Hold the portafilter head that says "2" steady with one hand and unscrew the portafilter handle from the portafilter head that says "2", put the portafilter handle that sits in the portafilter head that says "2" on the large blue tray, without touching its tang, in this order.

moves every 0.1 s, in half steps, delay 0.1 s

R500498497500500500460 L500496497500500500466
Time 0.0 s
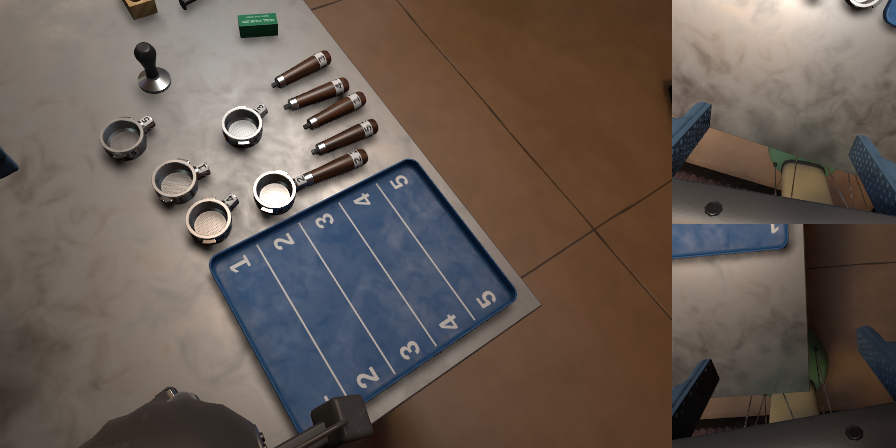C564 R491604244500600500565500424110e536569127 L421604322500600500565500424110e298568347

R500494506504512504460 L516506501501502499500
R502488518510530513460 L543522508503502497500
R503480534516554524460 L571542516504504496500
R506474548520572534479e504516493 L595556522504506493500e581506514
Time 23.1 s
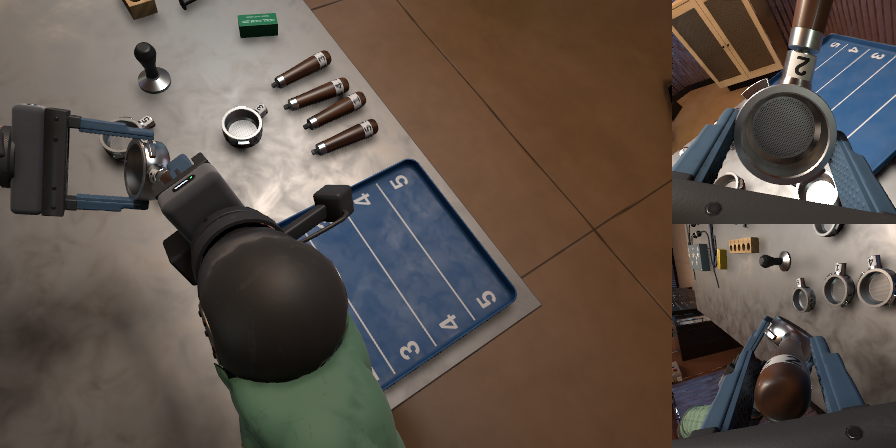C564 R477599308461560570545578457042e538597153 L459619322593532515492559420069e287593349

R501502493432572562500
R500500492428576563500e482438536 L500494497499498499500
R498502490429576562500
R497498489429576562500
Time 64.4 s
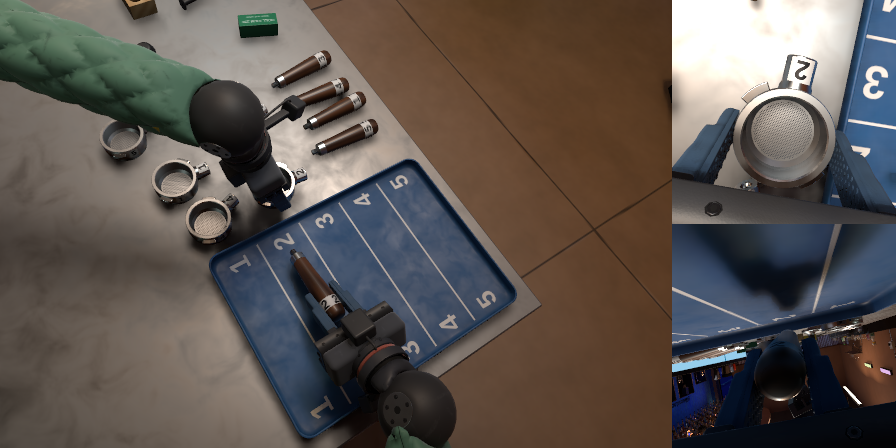C564 R512662300452545576416500446029e539627132 L493664344523596514549501413069e356587351

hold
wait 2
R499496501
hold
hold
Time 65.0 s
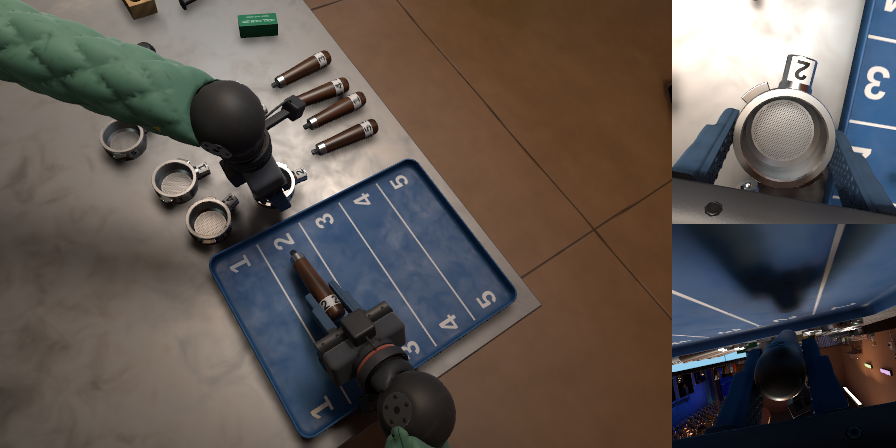C564 R512662301452545576416500446029e539627132 L493664345523596514549501413069e356587351

hold
R499508496 L499506499
R499520496 L499518499
R500526497501500501500 L497524500
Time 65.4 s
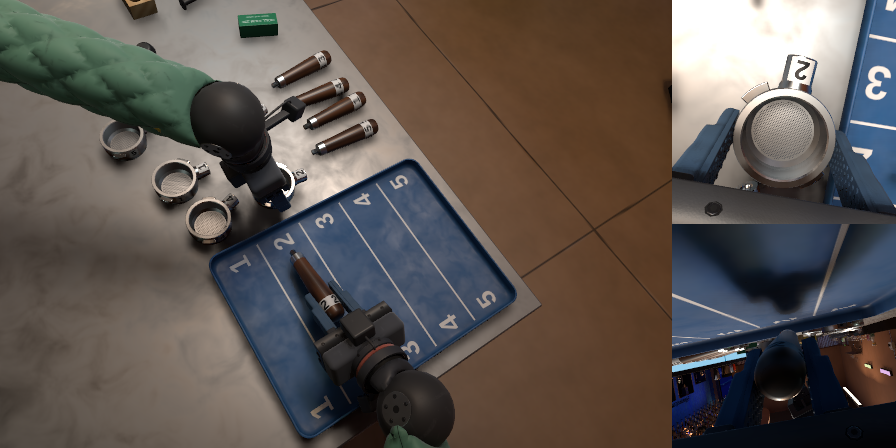C564 R512663301452545576416500446029e539627132 L493666345523596514549501413069e356587351

R500522497 L497516500
R500516497 L497510500
R499512496 L499508499
L499504499
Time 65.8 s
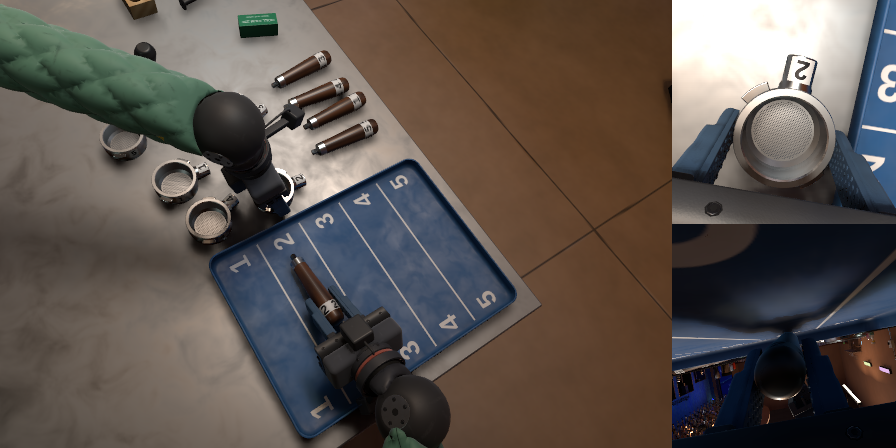C564 R513668300452543576416500446029e538631132 L493670345523596514549501413069e356590351

hold
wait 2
R497500500499500499513 L499498499500500500510
L499498499500500500507
R499498499
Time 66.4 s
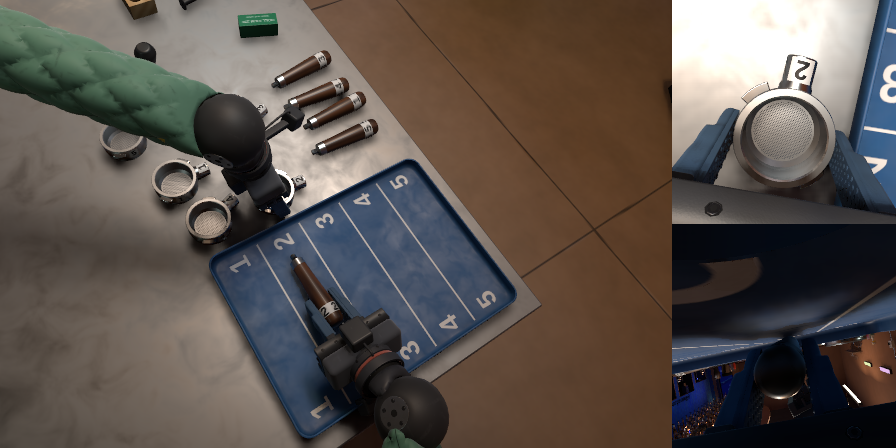C564 R513669300452544576415500447029e538632132 L493671345523596514549501413073e356590351

hold
R501488496 L496486499
R503474491 L493466496
R505454486 L491440494
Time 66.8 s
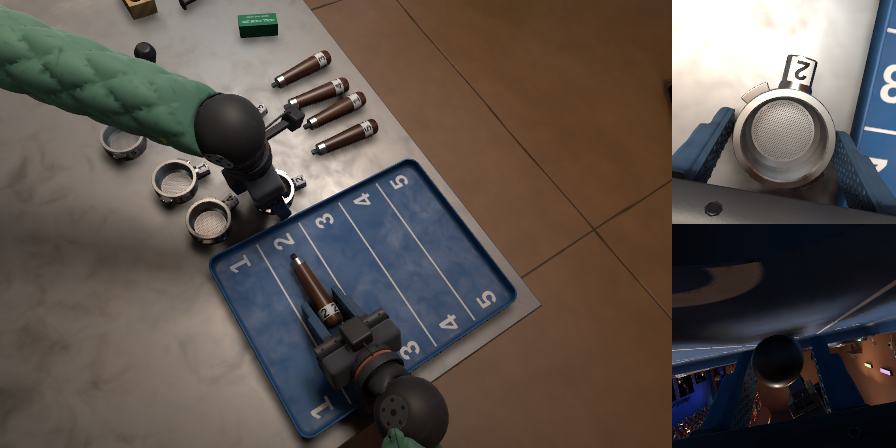C564 R513669300452544576416500446042e538631132 L493670345523596514549501413076e356590351

R510438481 L490418493e501472496
R512428479 L489410492e500464494
R512420476 L487412493
R514422474 L489418495
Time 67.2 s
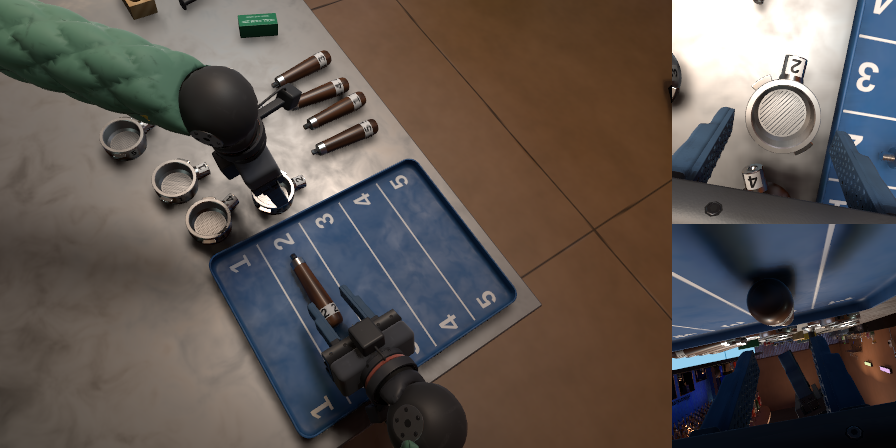C564 R515658297452544576415500447042e539626128 L491656344523596514549501413076e353583351

R512428479e503474491 L491430494
R510438481e503474494 L494450494
R510442484 L497472497
R505460486
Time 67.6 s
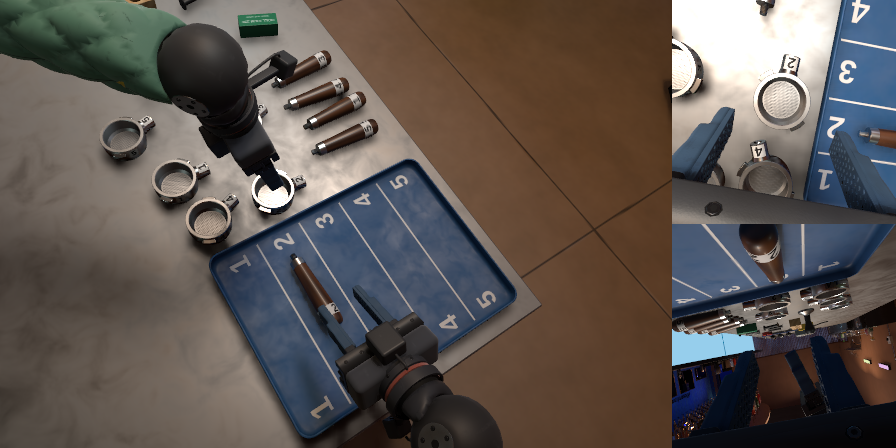C564 R518643292452544576415500447042e540618124 L490642343523596514549501413076e351577350

hold
hold
hold
R497496500
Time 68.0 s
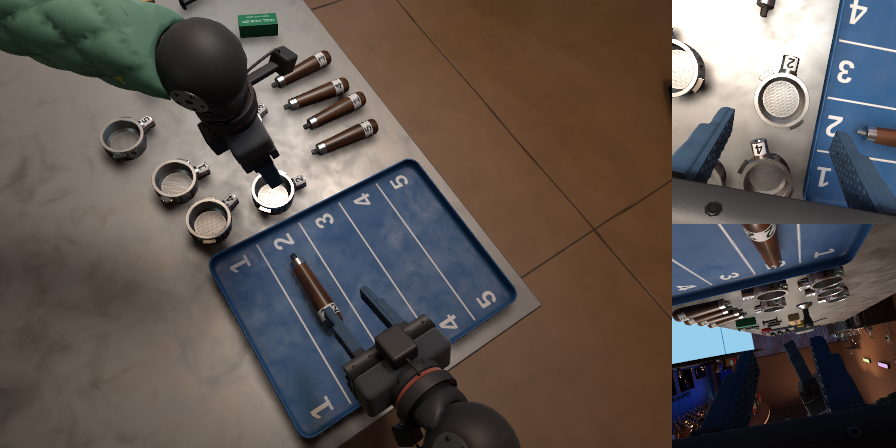C564 R519638291452544576416500447042e540616122 L490641343523596514549501413076e351577350

hold
hold
hold
hold
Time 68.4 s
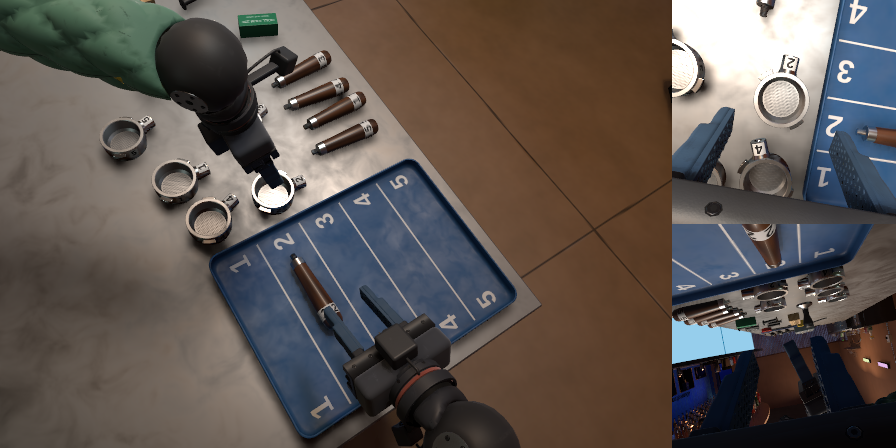C564 R519638291452544576415500447042e540616122 L490641343523596514549501413076e351577350

hold
hold
hold
hold
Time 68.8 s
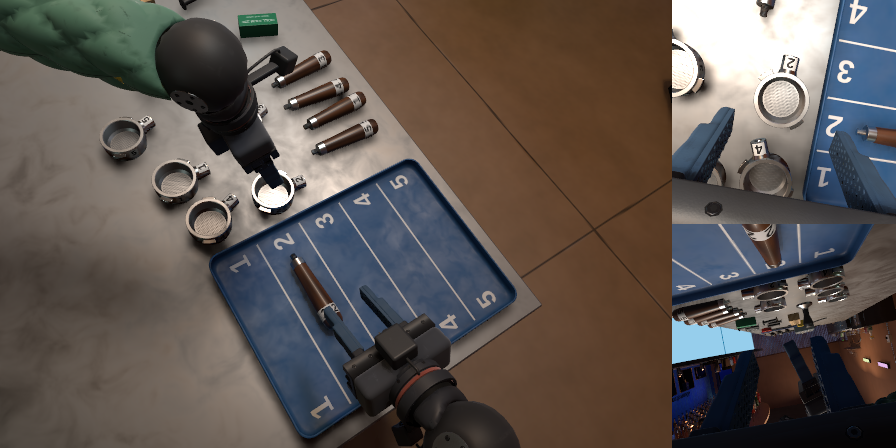C564 R519638291452544576415500447042e540616122 L490641343523596514549501413076e351577350

done
